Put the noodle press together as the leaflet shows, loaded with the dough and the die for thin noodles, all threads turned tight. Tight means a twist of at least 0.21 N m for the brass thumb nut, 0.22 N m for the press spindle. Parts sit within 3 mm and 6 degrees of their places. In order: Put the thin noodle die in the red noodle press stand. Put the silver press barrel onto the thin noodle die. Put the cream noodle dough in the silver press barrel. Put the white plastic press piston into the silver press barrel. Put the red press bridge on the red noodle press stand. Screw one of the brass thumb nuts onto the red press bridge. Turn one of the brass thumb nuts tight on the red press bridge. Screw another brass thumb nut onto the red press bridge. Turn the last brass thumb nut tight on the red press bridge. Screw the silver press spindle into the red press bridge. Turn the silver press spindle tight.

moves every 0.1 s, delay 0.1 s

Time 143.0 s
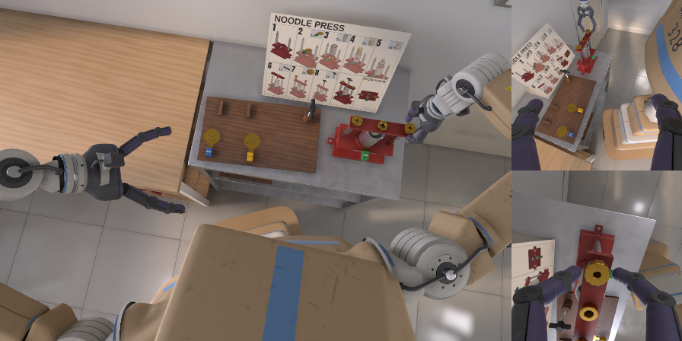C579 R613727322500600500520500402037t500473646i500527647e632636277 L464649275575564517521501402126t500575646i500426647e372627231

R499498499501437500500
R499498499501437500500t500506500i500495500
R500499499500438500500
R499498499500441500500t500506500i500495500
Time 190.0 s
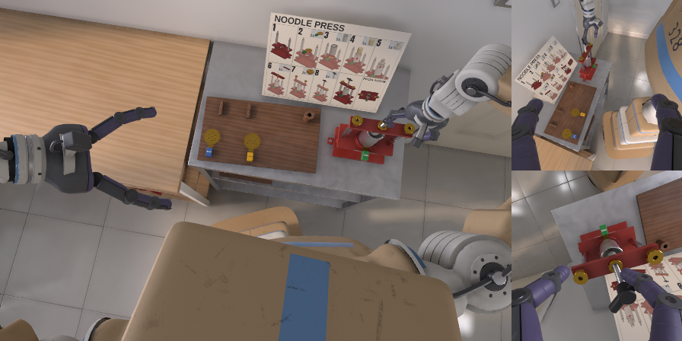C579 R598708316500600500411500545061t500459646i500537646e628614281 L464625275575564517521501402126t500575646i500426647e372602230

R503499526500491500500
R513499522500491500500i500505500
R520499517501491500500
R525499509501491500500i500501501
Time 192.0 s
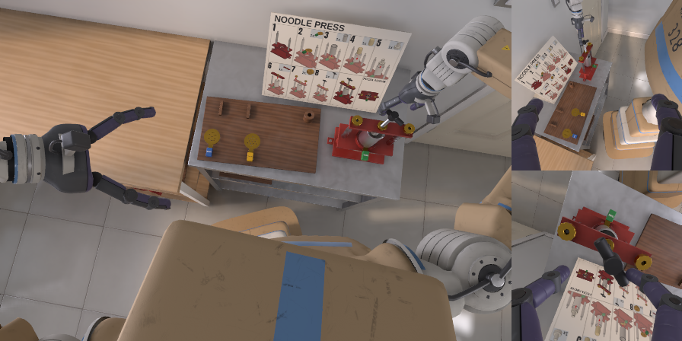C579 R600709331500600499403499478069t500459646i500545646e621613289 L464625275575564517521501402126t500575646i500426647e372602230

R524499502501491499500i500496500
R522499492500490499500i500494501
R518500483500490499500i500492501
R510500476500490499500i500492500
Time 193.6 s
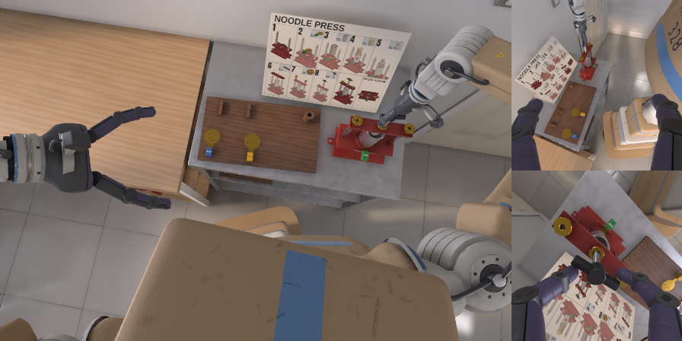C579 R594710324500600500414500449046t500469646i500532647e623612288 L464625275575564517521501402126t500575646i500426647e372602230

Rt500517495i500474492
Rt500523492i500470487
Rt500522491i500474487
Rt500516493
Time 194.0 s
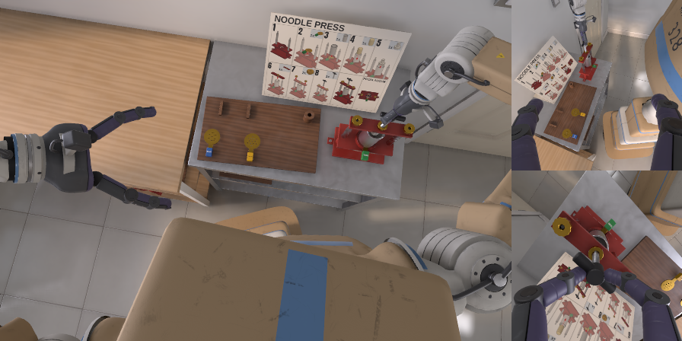C579 R594710324500600500414500449017t500481643i500514642e623612288 L464625275575564517521501402126t500575646i500426647e372602230

Rt500522492i500471486
Rt500522491
Rt500522491
Ri500470484
hold
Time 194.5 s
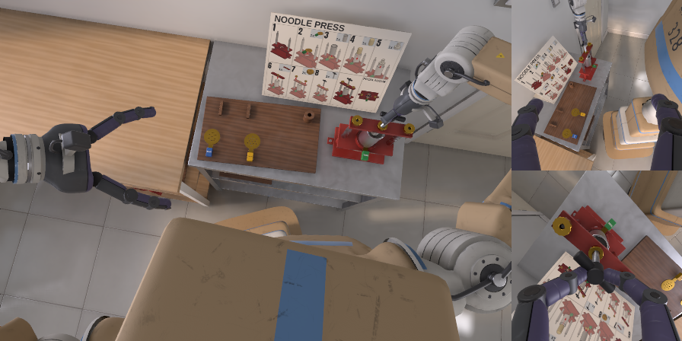C579 R594710324500600500414500449015t500482644i500514643e623612287 L464625275575564517521501402126t500575646i500426647e372602230

R500499497500503500500
R500499497500517500500
R500500497499531500500
R500500497499539500500
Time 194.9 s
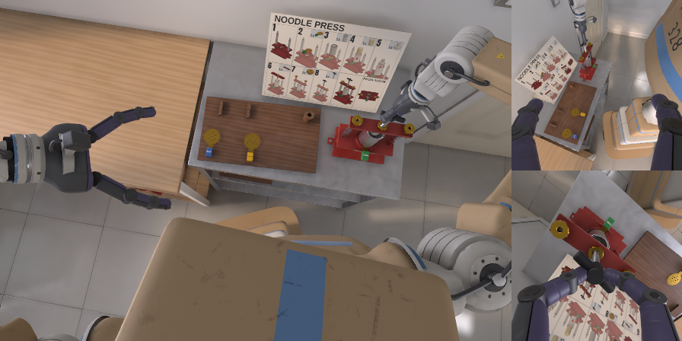C579 R594710324500600500405500468015t500482644i500514643e623613287 L464625275575564517521501402126t500575646i500426647e372602230

R500500497500542500500
R501500497500542500500
R501500497500538501500
R501500496500525501500
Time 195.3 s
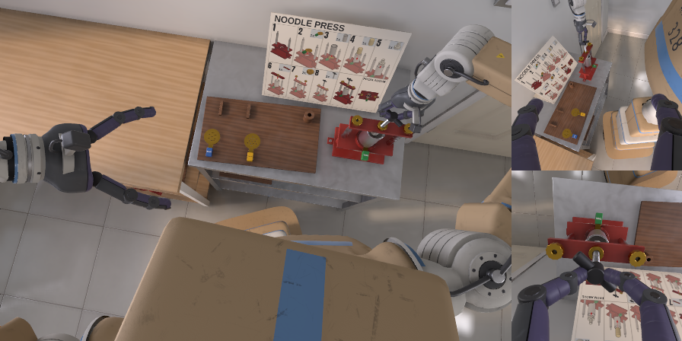C579 R594710324500600500403500523016t500482644i500514644e623614287 L464625275575564517521501402126t500575646i500426647e372602230

R500500496499512500500
hold
hold
R500500496500505500500
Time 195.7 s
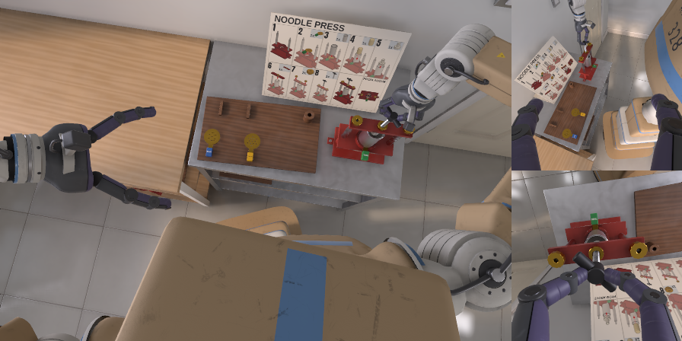C579 R594710324500600500405500532016t500482644i500515644e623614287 L464625275575564517521501402126t500575646i500426647e372602230

R500500496500509500500
R500500496500508500500
hold
hold
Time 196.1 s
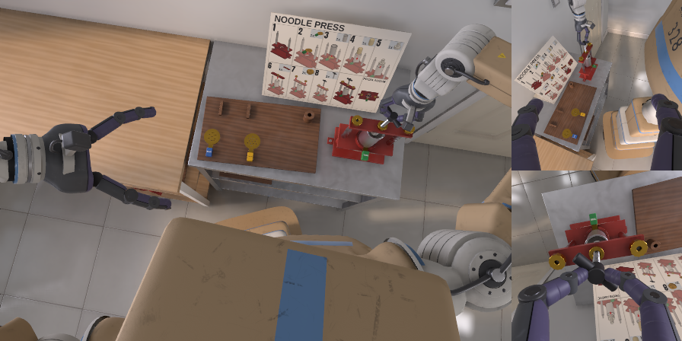C579 R594710324500600500407500537016t500482644i500515645e623615287 L464625275575564517521501402126t500575646i500426647e372602230

Rt500516494i500475488
Rt500506498i500491497
Rt500499500i500501500
Rt500497500i500503500
Rt500495500i500505500
Rt500491501i500510501
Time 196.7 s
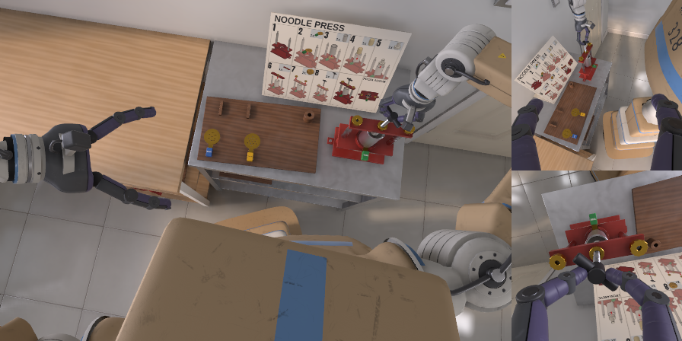C579 R594710324500600500408500539023t500479644i500519645e624615287 L464625275575564517521501402126t500575646i500426647e372602230

Rt500490502i500512502
Rt500490502
Rt500495502i500503501
Rt500501500
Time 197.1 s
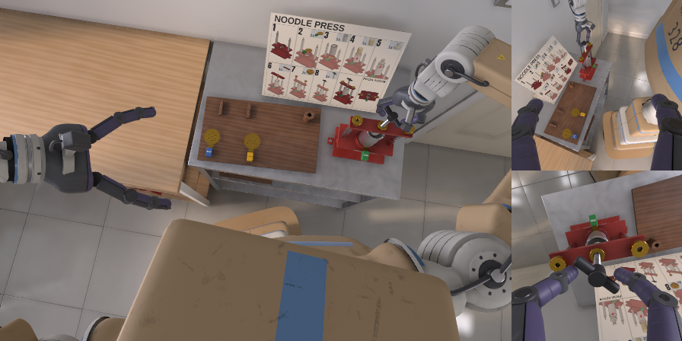C579 R594711324500600500408500540045t500468646i500529646e624615287 L464625275575564517521501402126t500575646i500426647e372602230

Rt500504500
Ri500499500
hold
R500497499
R500490499
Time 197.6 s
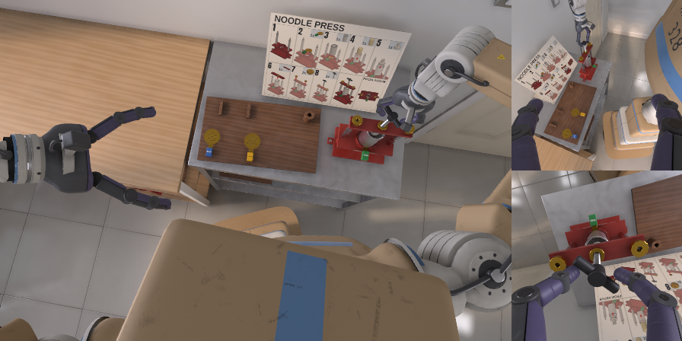C579 R594711324500600500408500540040t500471646i500528647e624615287 L464625275575564517521501402126t500575646i500426647e372602230

R499481496e502490498
R496477482
R494479466
R492487452
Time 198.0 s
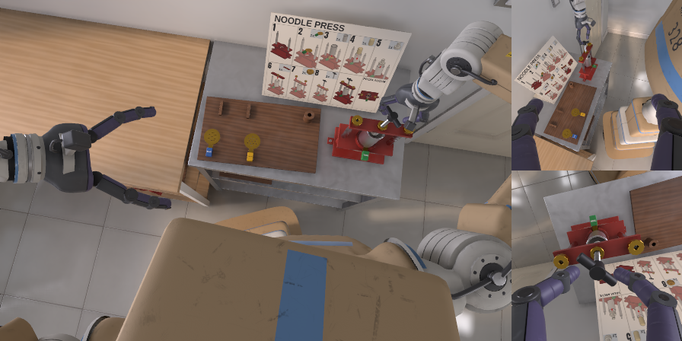C579 R593704320500600500408500540040t500471646i500528647e628612282 L464625276575564517521501402126t500575646i500426647e372602230

R491494446
R491498447
R491499453
R494499470
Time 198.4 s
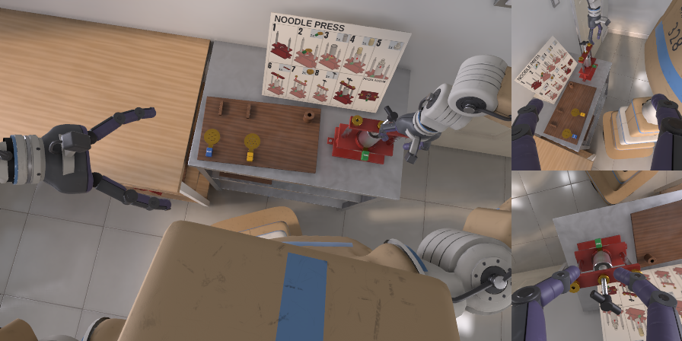C579 R590702299500600501408500540040t500471646i500528647e633613275 L464625275575564517521501402126t500575646i500426647e372602230

hold
hold
hold
hold
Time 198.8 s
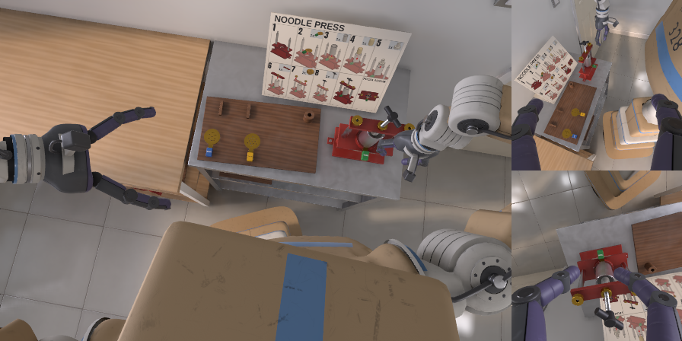C579 R589702294500600500408500540040t500471646i500528647e634614274 L464625275575564517521501402126t500575646i500426647e372602230

hold
hold
hold
hold
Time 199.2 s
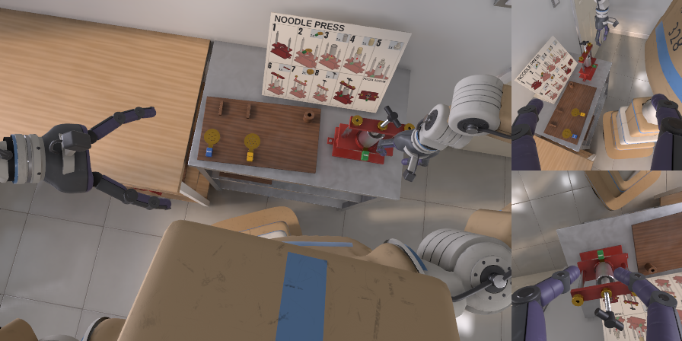C579 R589702294500600500408500540040t500471646i500528647e634614274 L464625275575564517521501402126t500575646i500426647e372602230

hold
hold
hold
hold
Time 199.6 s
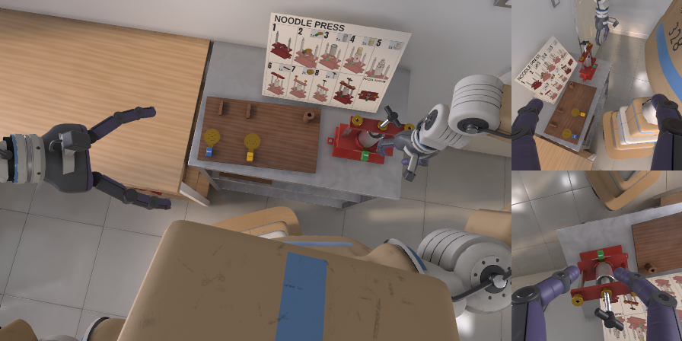C579 R589702294500600500408500540040t500471646i500528647e634614274 L464625275575564517521501402126t500575646i500426647e372602230

hold
hold
hold
hold
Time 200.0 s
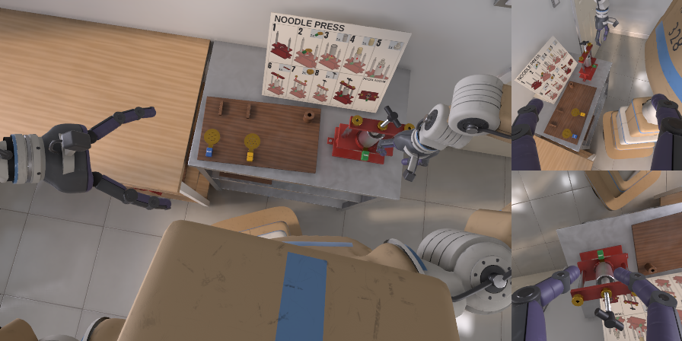C579 R589702294500600500408500540040t500471646i500528647e634614274 L464625275575564517521501402126t500575646i500426647e372602230

done
